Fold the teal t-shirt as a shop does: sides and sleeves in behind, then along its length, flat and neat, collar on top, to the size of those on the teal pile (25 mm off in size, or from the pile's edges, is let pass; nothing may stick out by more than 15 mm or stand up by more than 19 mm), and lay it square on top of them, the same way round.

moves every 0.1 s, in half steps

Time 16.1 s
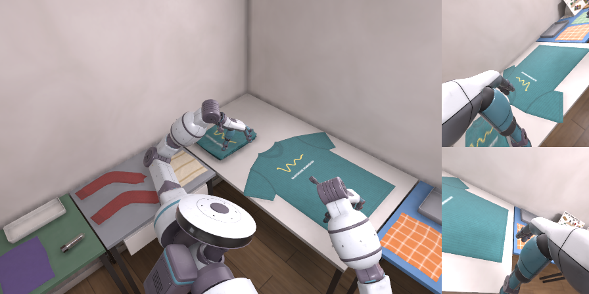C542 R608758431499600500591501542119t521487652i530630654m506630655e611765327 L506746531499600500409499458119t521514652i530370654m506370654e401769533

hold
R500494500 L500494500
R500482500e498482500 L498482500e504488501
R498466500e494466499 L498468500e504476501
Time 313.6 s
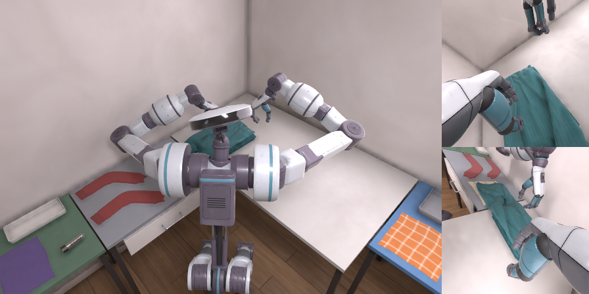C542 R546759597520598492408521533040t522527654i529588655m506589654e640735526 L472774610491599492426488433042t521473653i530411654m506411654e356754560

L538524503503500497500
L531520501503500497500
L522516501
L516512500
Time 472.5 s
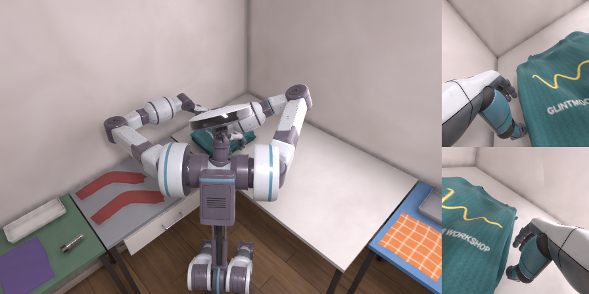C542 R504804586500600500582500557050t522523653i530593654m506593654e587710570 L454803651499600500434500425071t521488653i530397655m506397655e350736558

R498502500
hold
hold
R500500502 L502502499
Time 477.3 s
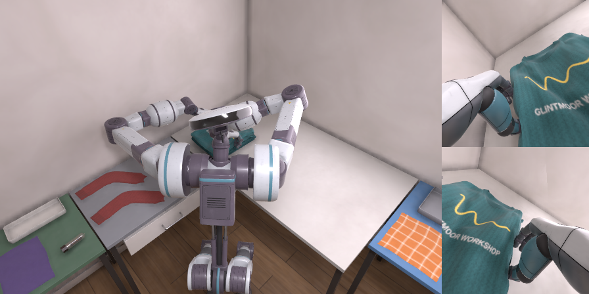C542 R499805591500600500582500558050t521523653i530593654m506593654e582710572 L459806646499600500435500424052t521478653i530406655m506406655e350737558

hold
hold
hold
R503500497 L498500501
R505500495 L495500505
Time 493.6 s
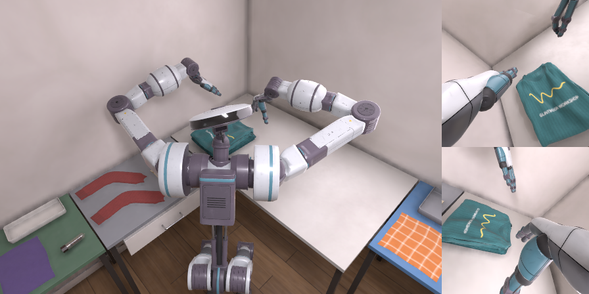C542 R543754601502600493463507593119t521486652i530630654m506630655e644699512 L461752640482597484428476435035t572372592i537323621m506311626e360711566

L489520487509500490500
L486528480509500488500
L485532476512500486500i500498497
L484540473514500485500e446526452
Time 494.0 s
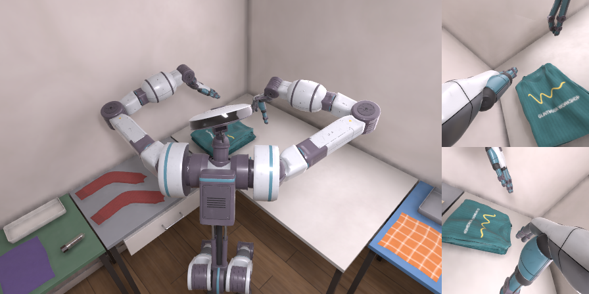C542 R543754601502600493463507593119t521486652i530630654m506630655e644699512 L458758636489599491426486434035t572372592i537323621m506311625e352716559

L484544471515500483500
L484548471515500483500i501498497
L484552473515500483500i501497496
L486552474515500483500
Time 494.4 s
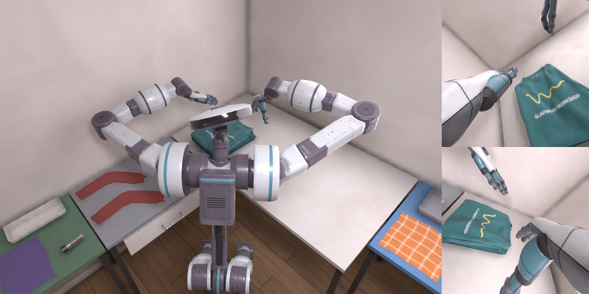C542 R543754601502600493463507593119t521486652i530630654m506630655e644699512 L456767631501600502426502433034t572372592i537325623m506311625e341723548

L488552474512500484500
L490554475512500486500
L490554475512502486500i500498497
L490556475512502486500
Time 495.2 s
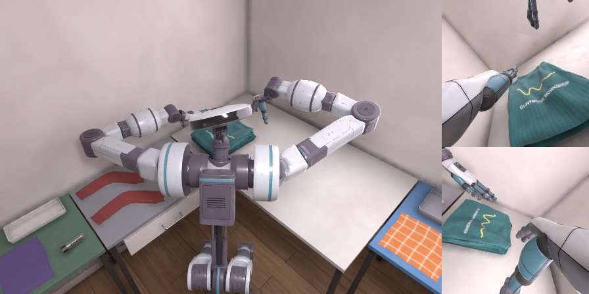C542 R543754601502600493463507593119t521486652i530630654m506630655e644699512 L452790621521596518428528436035t572372592i537324622m506311625e329734530

L494560482509500490500
L495560486509500490500i500498497
L497562489508500492500
L498556493508500494500i500498497
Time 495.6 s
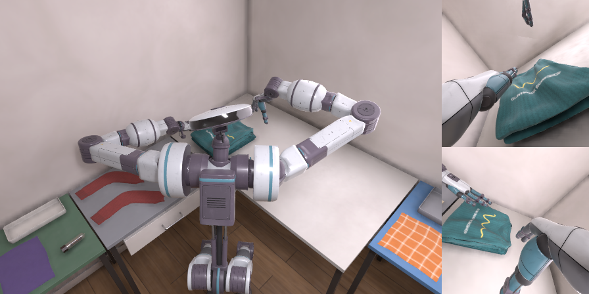C542 R543754601502600493463507593119t521486652i530630654m506630655e644699512 L452803618527593524431536438034t572372592i537325623m506311625e326740525

L499550496506500493500i501496495
L499542496503500495500i501496495
L500534498503500497500
L500524500503500497500i500498497
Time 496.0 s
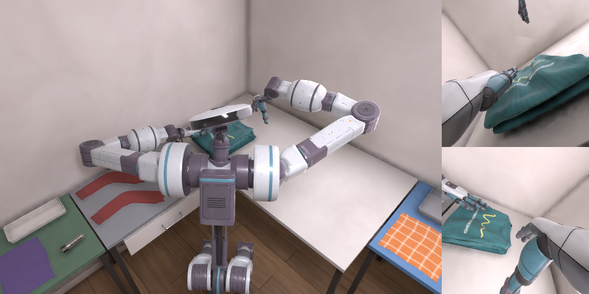C542 R543754601502600493463507593119t521486652i530630654m506630655e644699512 L452812617531591527432541439035t572372592i538324621m506311625e326745523

L500518500i500498497
L498510500i500498497
L500504500i500497496
hold
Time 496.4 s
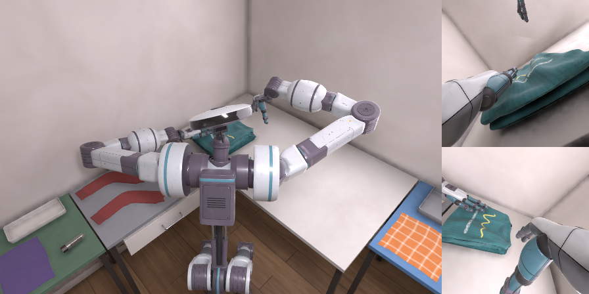C542 R543754601503600493463507593119t521486652i530630654m506630655e644699512 L452814617532591528432542439034t572372592i537325623m506311625e326746523

hold
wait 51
L500504500
L500508500
L500512500
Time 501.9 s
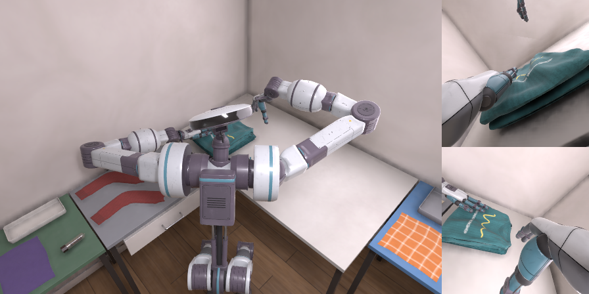C542 R543754601503600493463507593119t521486652i530630654m506630655e644699512 L452815617531591528432542439034t572372592i537325622m506311625e327747523

L500516500
L500520500
L500522500
L500520500
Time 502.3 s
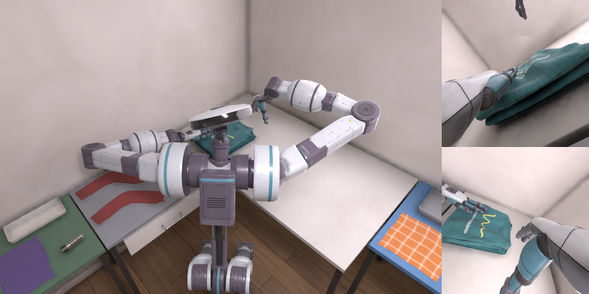C542 R543754601503600493463507593119t521486652i530630654m506630655e644699512 L452819617532591528432542439034t572372592i537325622m506311625e327749523

L500518500
L500514500
L500510500
hold
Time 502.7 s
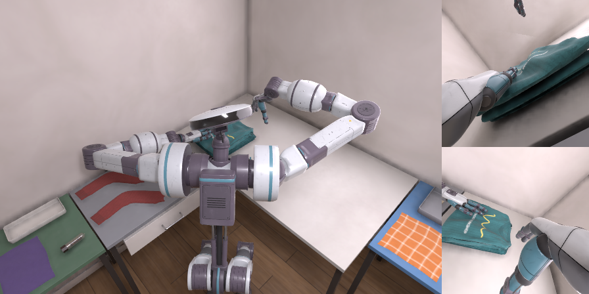C542 R543754601503600493463507593119t521486652i530630654m506630655e644699512 L452821617532591528433542439034t572372592i537325622m506311625e328750523

Li501496495
hold
hold
Li500497496
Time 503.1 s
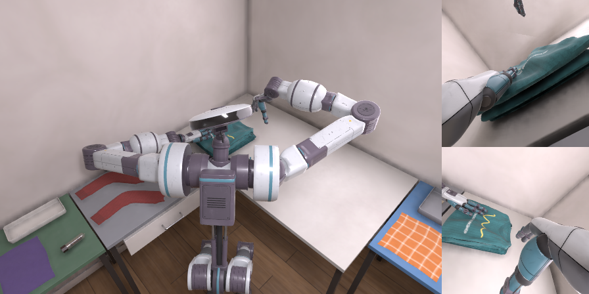C542 R543754601503600493463507593119t521486652i530630654m506630655e644699512 L452822617532591528433542439036t572372592i538322619m506311625e328751523

Li500498497
hold
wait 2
L500494500i500498497
L500488500
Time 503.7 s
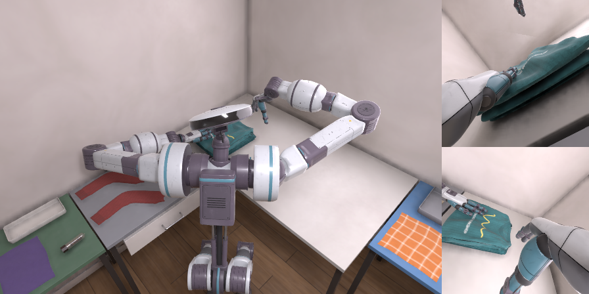C542 R543754601503600493463507593119t521486652i530630654m506630655e644699512 L452821617532591528433542439035t572372592i537323620m506311625e328750523

L500482500i500498497
L500478500i500498497
L500474500i501498497e498482501
L503474497i501497496e498482501
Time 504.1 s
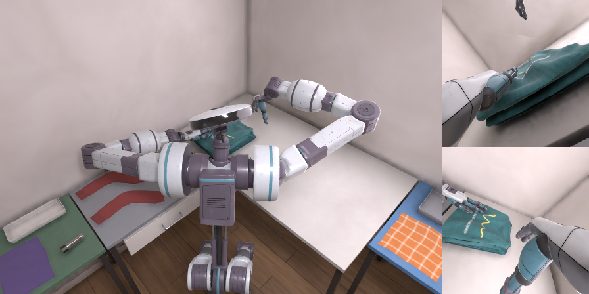C542 R543754601503600493463507593119t521486652i530630654m506630655e644699512 L452818617531591528432542439035t572372592i537324622m506311625e327748523

L514474487e498492500
L524476477e502502500
L530484472e502508500
L532492469i500498497
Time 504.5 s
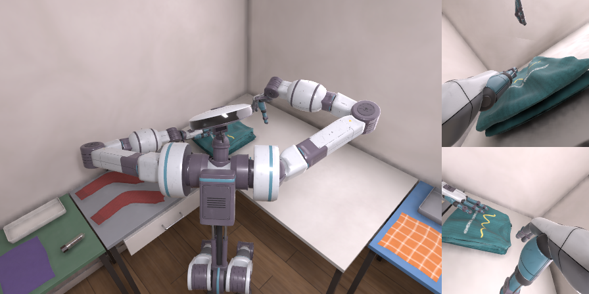C542 R543754601503600493463507593119t521486652i530630654m506630655e644699512 L456812613531591528432542439035t572372592i538324621m506311625e327747523

L532498469
L532498469i500498497
L531498466i500496496
L531500466
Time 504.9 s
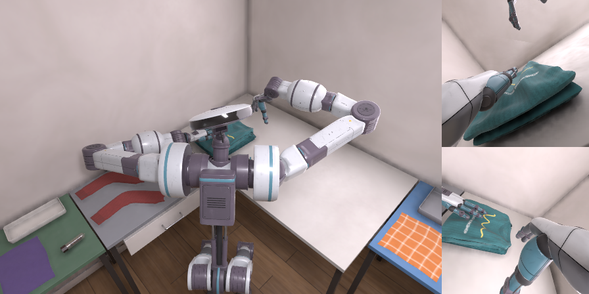C542 R543754601502600493463507593119t521486652i530630654m506630655e644699512 L462812607531591528433542439035t572372592i537324622m506311625e328751523

L531498466
L531502466i500500499
L528502470i500501501
L525504475
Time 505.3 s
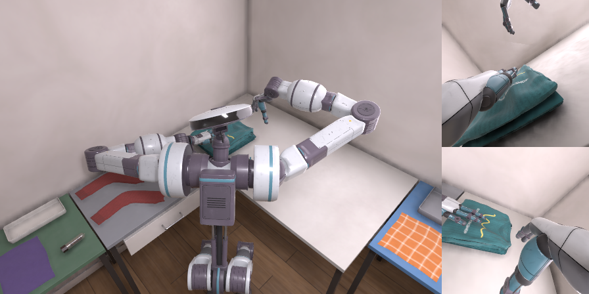C542 R543754601503600493463507593119t521486652i530630654m506630655e644699512 L469812600532591528433542439036t572372592i537322619m506311625e329755524

L519506480
L516508483
L513506489
L508506492
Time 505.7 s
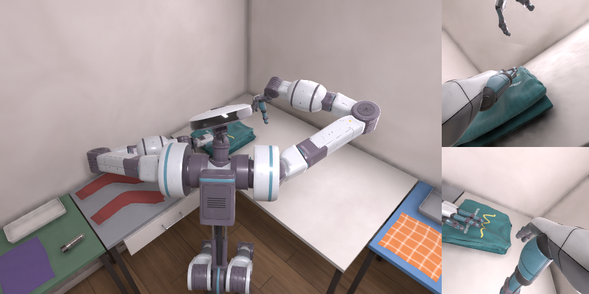C542 R543754601503600493463507593119t521486652i530630654m506630655e644699512 L472813596532591528433542439035t572372592i537323620m506311625e330758525

L503504495
hold
hold
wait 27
L500502500
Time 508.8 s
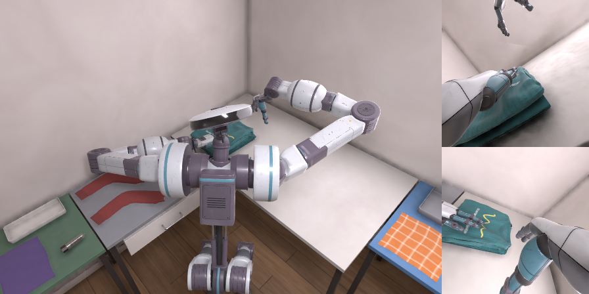C542 R543754601503600493463507593119t521486652i530630654m506630655e644699512 L473813596532591528433542439035t572372592i537323620m506311625e331759525

L500504500
L500508500
L500512500
L500516500
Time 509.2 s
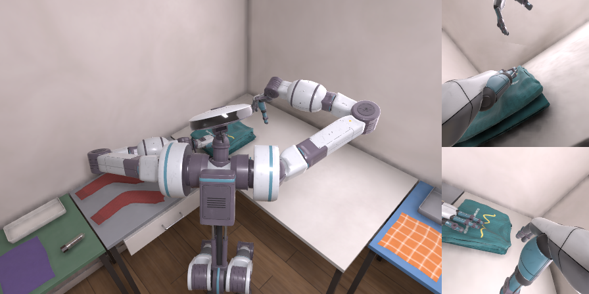C542 R543754601503600493463507593119t521486652i530630654m506630655e644699512 L473815596532591528433542439035t572372592i537323620m506311625e331760525

L500518500
L500520500
L500520500
L500520500
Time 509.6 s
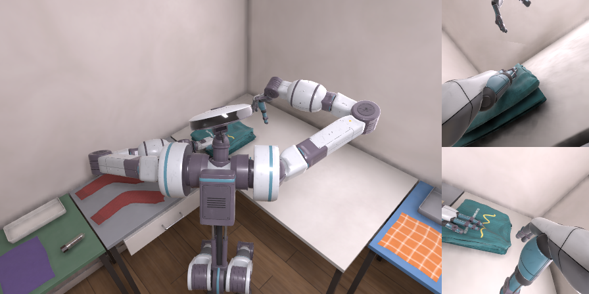C542 R543754601503600493463507593119t521486652i530630654m506630655e644699512 L473819596532591528433542439035t572372592i537323620m506311625e331762524

L500520500e503504503
L500516500
L500514500
L500510500
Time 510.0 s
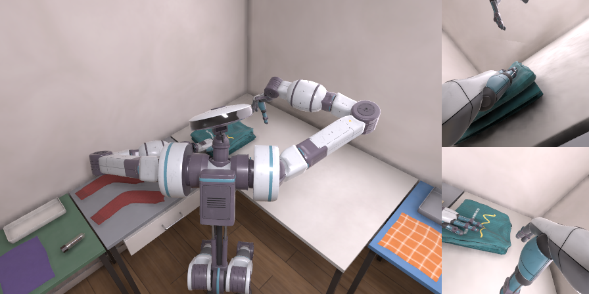C542 R543754601503600493463507593119t521486652i530630654m506630655e644699512 L473822596532591528433542439036t572372592i537322619m506311625e332763524

L500508500
hold
hold
hold
Li500502501
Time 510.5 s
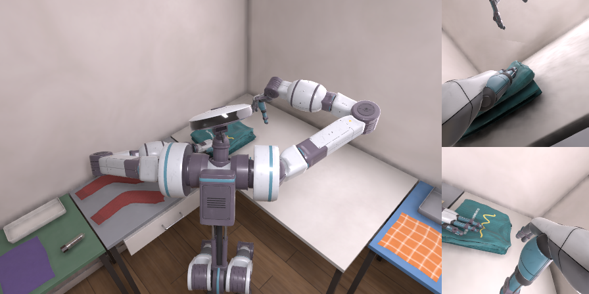C542 R543754601503600493463507593119t521486652i530630654m506630655e644699512 L473823596532591528433542439036t572372592i537322619m506311625e332764524

hold
Lt500499500
Li500501502
hold
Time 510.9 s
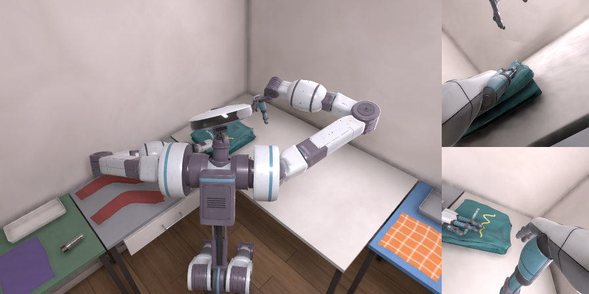C542 R543754601503600493463507593119t521486652i530630654m506630655e644699512 L473823596532591528433542439036t574373592i537322618m506311625e332764524

L500496500t497498500i500502503
L500492500t498499500
L502484500t501500500
L502480500i501501501
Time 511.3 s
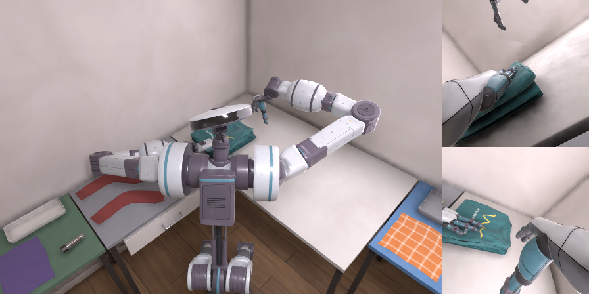C542 R543754601503600493463507593119t521486652i530630654m506630655e644699512 L473822596532591528433542439035t573372591i537323620m506311625e332763524

L500474500t501501500
L498472501t501501500i500499499
L495468505t498500500
L492468508
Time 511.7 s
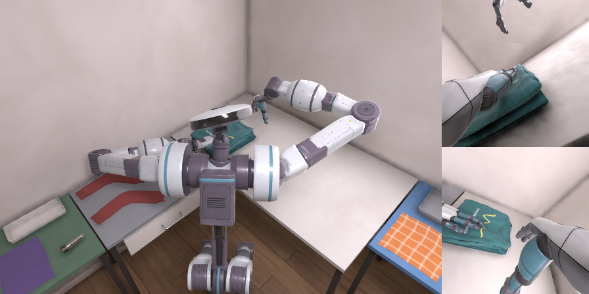C542 R543754601503600493463507593119t521486652i530630654m506630655e644699512 L473816596532591528433542439036t574373591i538323620m506311625e331760525

L484472517
L475478525
L472488528
L472496530
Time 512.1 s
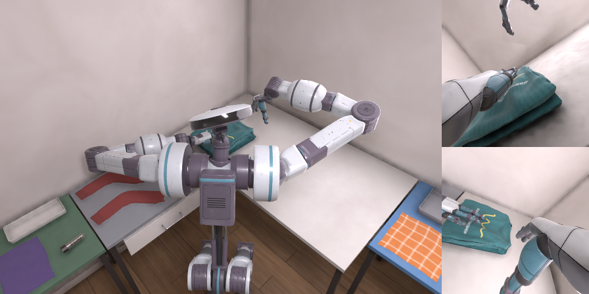C542 R543754601503600493463507593119t521486652i530630654m506630655e644699512 L468811601532591528432542439035t572372591i538323620m506311625e329755524

L470500530
L470500532
L470502532
L470500532
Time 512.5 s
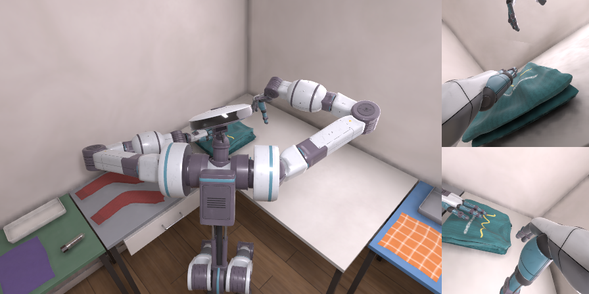C542 R543754601503600493463507593119t521486652i530630654m506630655e644699512 L463811606532591528432542439035t572372591i538323620m506311625e328751523

L468502531
L470502532e496478501
L475504527
L478506523
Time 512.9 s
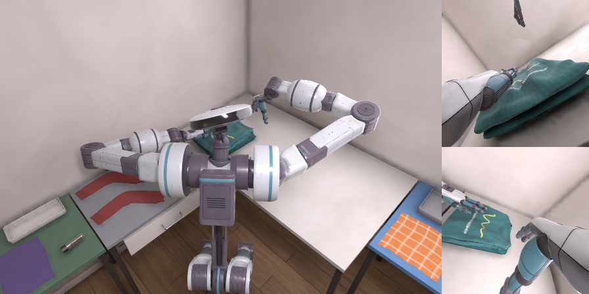C542 R543754601503600493463507593119t521486652i530630654m506630655e644699512 L456812613532591528432542439035t572372591i538323620m506311625e327747523

L481508518
L484508517
L489508512
L492506508
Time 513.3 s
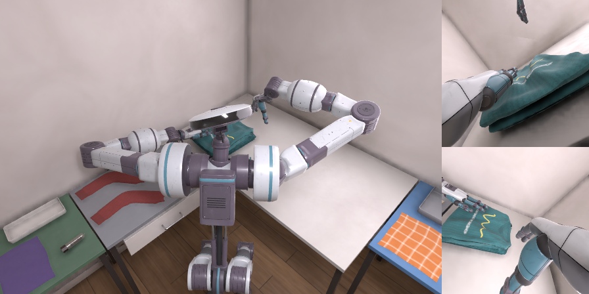C542 R543754601503600493463507593119t521486652i530630654m506630655e644699512 L452813617532591528432542440035t572372591i538323620m506311625e327746523

L495504505
hold
hold
hold
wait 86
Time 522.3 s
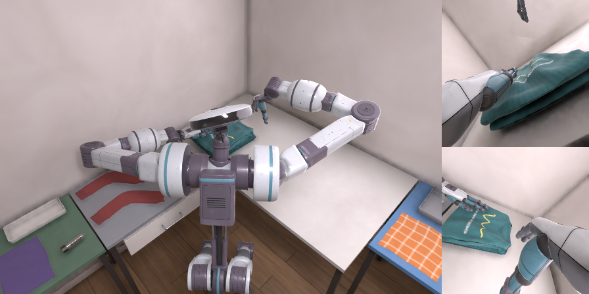C542 R543754601503600493463507593119t521486652i530630654m506630655e644699512 L452814617531591528432542439035t572372591i538323620m506311625e327746523

L503500497
L503500495
L507500489
L509498488
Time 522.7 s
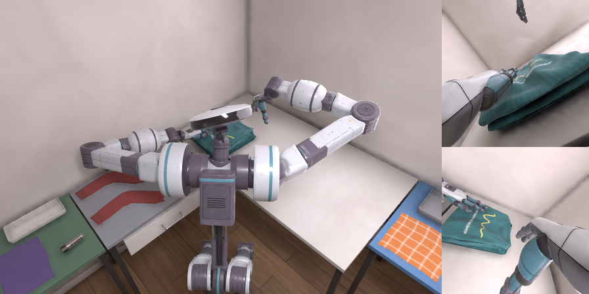C542 R543754601503600493463507593119t521486652i530630654m506630655e644699512 L453814616532591528432542439035t572372591i538323620m506311625e326747523

L512498484
L514498479
L516498475
L517498473
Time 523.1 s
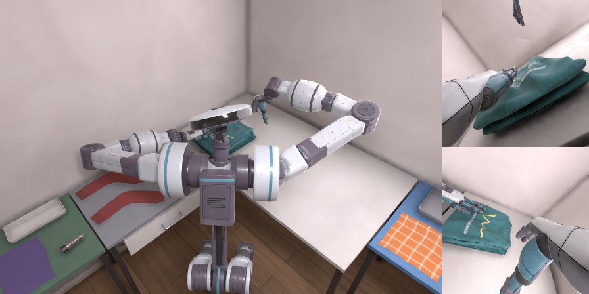C542 R543754601502600493463507593119t521486652i530630654m506630655e644699512 L455813612531591528433542439035t572372591i538323620m506311625e326748522

L520500470
L519500472
L520500470
L517500471
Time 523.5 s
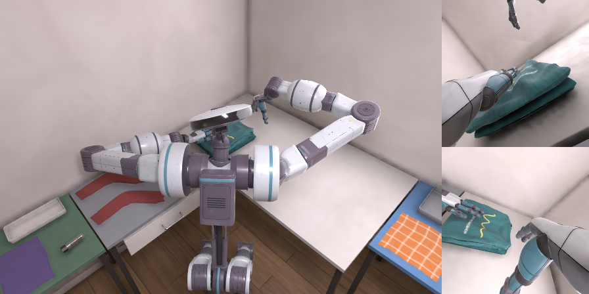C542 R543754601502600493463507593119t521486652i530630654m506630655e644699512 L460813605532591528433542439035t572372591i538323620m506311625e326751521

L518500469
L518502469
L520500470
L518502469
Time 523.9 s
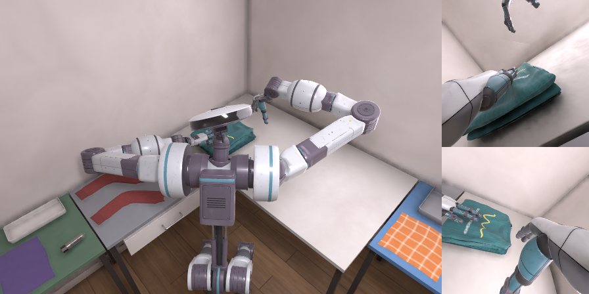C542 R543754601502600493463507593119t521486652i530630654m506630655e644699512 L464813599531591528433542439035t572372591i538323620m506311625e326753520

L520502470
L518504469
L518504469
L518504469e502506500
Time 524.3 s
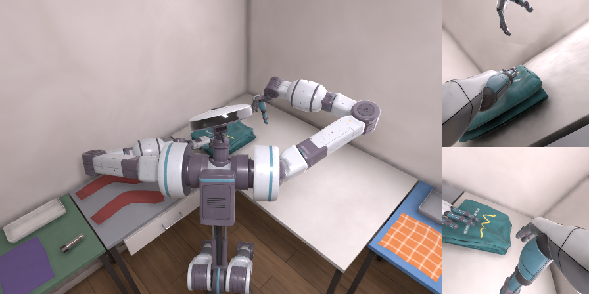C542 R543754601502600493463507593119t521486652i530630654m506630655e644699512 L467814592531591528433542439035t572372591i538323620m506311625e327756519

L518504469
L515506471
L513510472
L513510472
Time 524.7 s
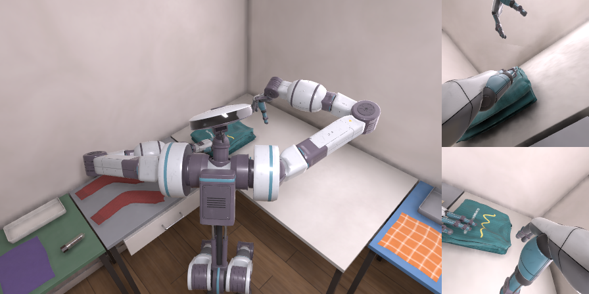C542 R543754601503600493463507593119t521486652i530630654m506630655e644699512 L471815586532591528433542439035t572372591i538323620m506311625e327758519

L511518474
L510524478
L508526485
L504524493
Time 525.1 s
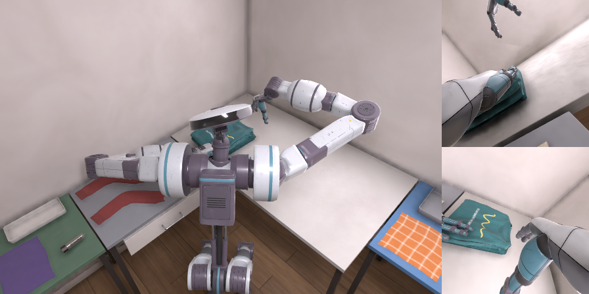C542 R543754601502600493463507593119t521486652i530630654m506630655e644699512 L472820582532591528433542439035t572372591i538323620m506311625e328762518

L501522496
L500518498
L500516500
L500512500
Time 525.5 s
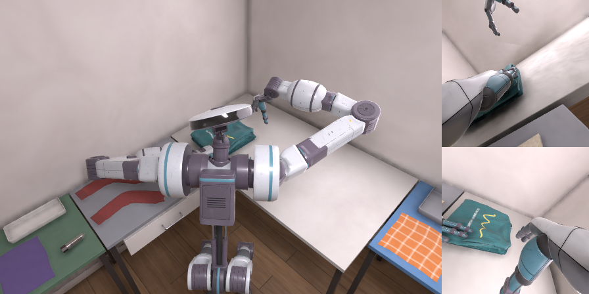C542 R543754601503600493463507593119t521486652i530630654m506630655e644699512 L472824582532591528433542439036t572372591i538323619m506310625e329764517

Lm500500501
hold
L500502500
L500502500500500502500
Lm500501502
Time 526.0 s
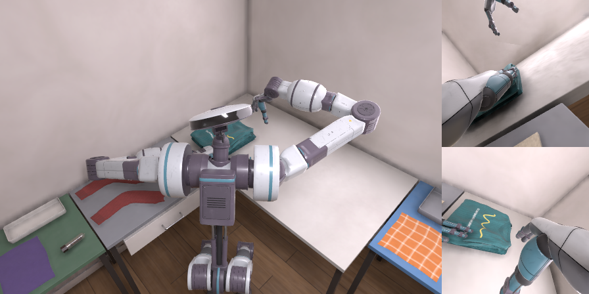C542 R543754601503600493463507593119t521486652i530630654m506630655e644699512 L472824582532591528433542439036t572372591i538322619m506309625e329765517

Lm500502502
hold
hold
hold
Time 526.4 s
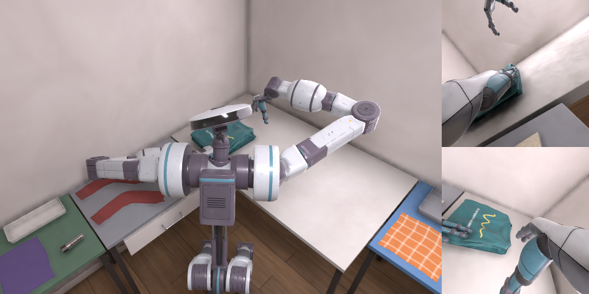C542 R543754601503600493463507593119t521486652i530630654m506630655e644699512 L472824582532591528433542440036t572372591i538322619m506310625e329765517

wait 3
Lm500502502
hold
hold
Li500501501
L502502499
L505502497
L505502495
L506500493
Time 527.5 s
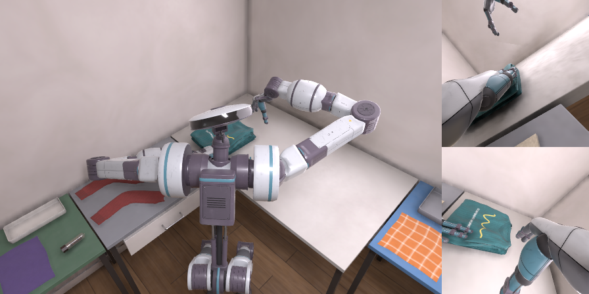C542 R543754601503600493463507593119t521486652i530630654m506630655e644699512 L473824581532591528433542439035t572372591i537323620m506311626e329765517

L506500493
L503502495m501501502
L503502497
hold
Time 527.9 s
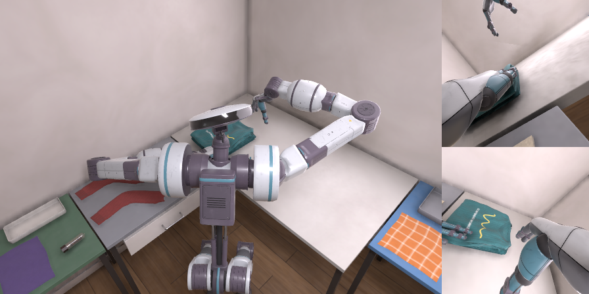C542 R543754601503600493463507593119t521486652i530630654m506630655e644699512 L474824580532591528433542439035t572372591i537323620m506310626e330766517

hold
Li500500499
hold
Lm501501501
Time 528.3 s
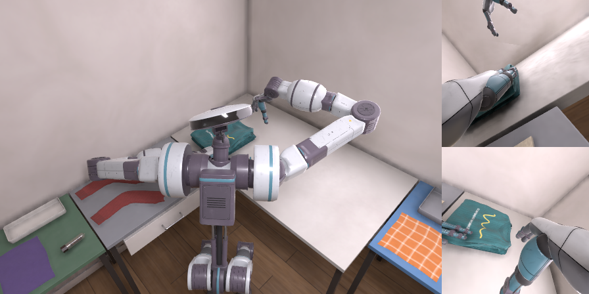C542 R543754601503600493463507593119t521486652i530630654m506630655e644699512 L474824580532591528433542439035t572372591i537323619m506311626e330766517

Li500500501
hold
hold
Lm502501500
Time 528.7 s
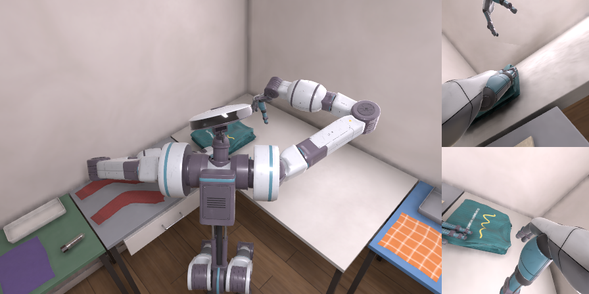C542 R543754601503600493463507593119t521486652i530630654m506630655e644699512 L474824580532591528433542439036t572372591i537323619m506311626e330766517

hold
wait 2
Lm500501501
Li501501500
hold
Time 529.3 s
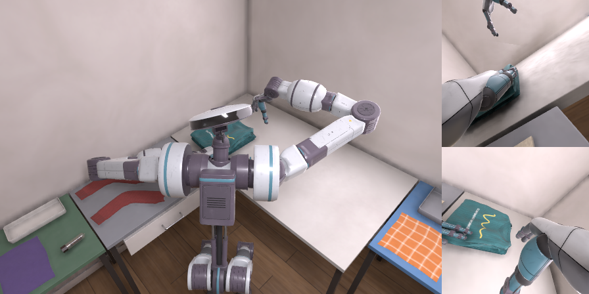C542 R543754601503600493463507593119t521486652i530630654m506630655e644699512 L474824580531591528433542439035t572372591i538323619m507311625e330766518

L502502499m500501502
L503502495
L506502493i500500501
L506500493m500501502
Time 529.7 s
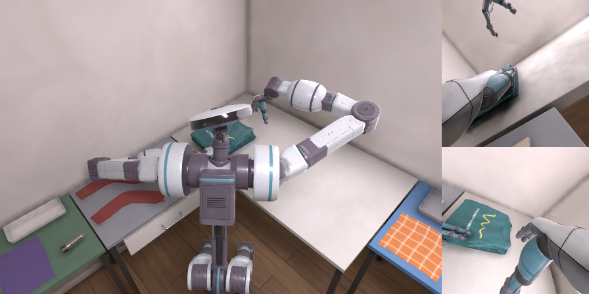C542 R543754601503600493463507593119t521486652i530630654m506630655e644699512 L475824579532591528433542439036t572372591i538323619m506310626e330767517

L505500495
L503500497
hold
Lm500501501
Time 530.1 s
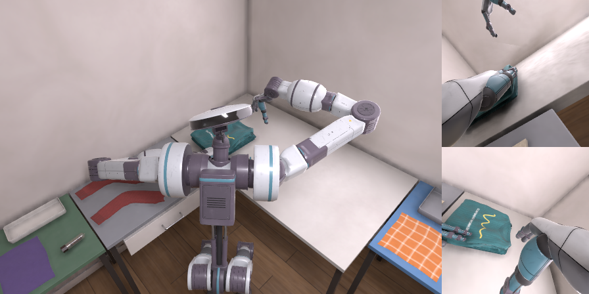C542 R543754601503600493463507593119t521486652i530630654m506630655e644699512 L475824579532591528433542439036t572372591i538323619m506310626e330767518

Lm500501500
hold
Lm501501501
hold
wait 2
